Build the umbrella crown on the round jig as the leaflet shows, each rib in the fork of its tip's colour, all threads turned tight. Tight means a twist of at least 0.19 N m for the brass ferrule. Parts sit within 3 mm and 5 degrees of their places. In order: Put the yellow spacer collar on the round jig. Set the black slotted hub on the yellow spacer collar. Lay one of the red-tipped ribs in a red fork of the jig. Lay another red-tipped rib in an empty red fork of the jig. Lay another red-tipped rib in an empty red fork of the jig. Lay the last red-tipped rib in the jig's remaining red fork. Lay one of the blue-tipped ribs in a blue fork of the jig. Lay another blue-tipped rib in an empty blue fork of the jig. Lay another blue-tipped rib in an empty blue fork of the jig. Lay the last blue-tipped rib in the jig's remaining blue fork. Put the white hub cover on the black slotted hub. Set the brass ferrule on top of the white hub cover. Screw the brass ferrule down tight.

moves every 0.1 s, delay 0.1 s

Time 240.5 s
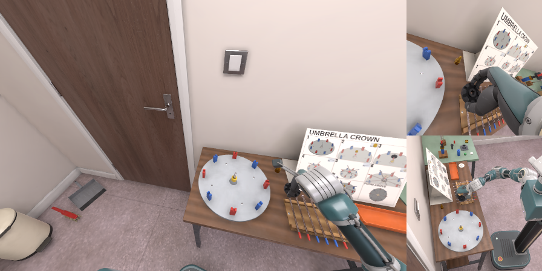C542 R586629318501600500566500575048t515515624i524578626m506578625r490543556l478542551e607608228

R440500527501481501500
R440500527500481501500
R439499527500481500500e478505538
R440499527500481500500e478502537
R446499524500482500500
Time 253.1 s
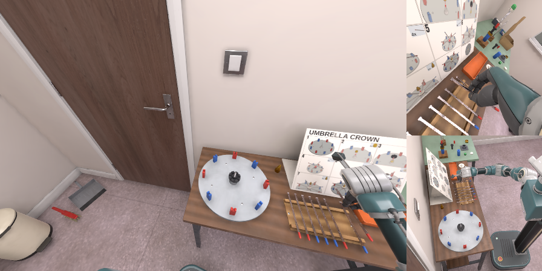C542 R632630304500600500600500504000t515540624i524555625m506555625r490541558l479540553e609605223

R457499526500460500500
R456500527500460500500
R456500527500460500500m500492496r500502499l500501499
R456499528501460501500e503496503
R456499528501459501500
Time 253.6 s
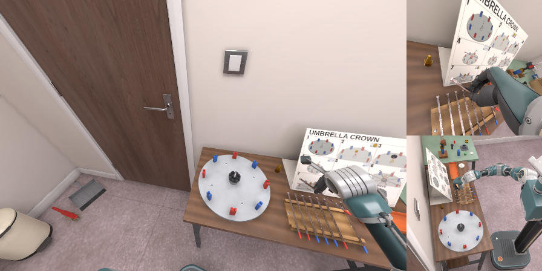C542 R611629317501600499575500567000t515540624i524555625m506555625r490543556l478542551e610604222

R456500527500459500500
R456500527500460500500
R455500527500460501500
R455500527501460501500
R455500528501460501500
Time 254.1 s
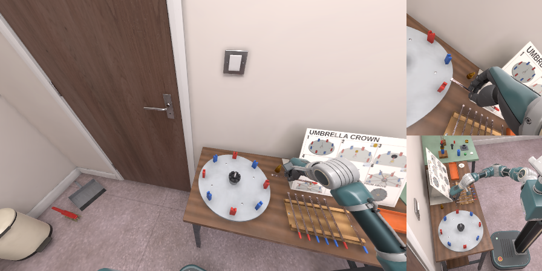C542 R589629330501600499514501599000t515540624i524555625m507555625r490543556l478542551e610603230

R456500528500460501500
R455500528500459501500
R455499527500459501500
R455499526501460500500
R455499526501460500500
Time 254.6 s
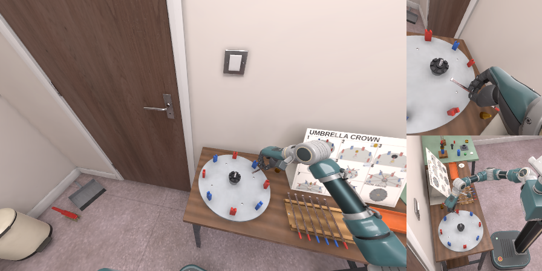C542 R567629344500600499446500584000t515540624i524555625m507555625r490543556l478542551e605603248

R455500526501460500500
R455499526500459500500
R458504523500462500500
R464512520500468500500
R475519513501478500500
